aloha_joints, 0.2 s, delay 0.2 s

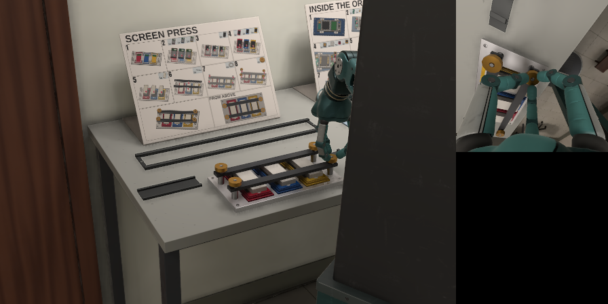R joints -47 24 74 5 -62 170, 406 363 928, -3 -6 -100, -56 -83 6, 19, tips 0 -15 147, 16 9 150, -17 10 150. Torso joints 822. Base. Camera -786 -151 1596, 73 50 -46, 56 -83 1
[-0.824, 0.417, 1.298, 0.095, -1.089, 2.970, 0.13, 0.000, -0.015, 0.147, 0.016, 0.009, 0.150, -0.017, 0.010, 0.150, 0.822, 0.000, 0.000, 0.000]

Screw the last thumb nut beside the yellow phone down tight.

[-0.824, 0.412, 1.290, 0.093, -1.079, 2.980, 0.30, 0.000, -0.031, 0.153, 0.025, 0.015, 0.152, -0.026, 0.015, 0.152, 0.822, 0.000, 0.000, 0.000]
